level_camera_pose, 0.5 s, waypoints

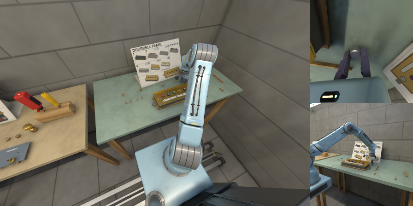R 238 598 702, 0 100 0, -79 0 61, 25. Base. Camera 615, 0 79 61, 100 0 0
R560649425500600500421500561025 B500500500

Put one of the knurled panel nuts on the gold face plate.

R560648425500600500421500561014
